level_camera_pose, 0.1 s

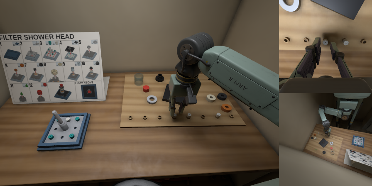R 143 402 333, 0 100 0, 100 0 3, 24. Base. Head -3 43. Camera 465, 0 69 73, 100 0 0
R536600333500600500600500503024 B500500500 E500500

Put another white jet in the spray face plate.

R536602333500600500600500503024
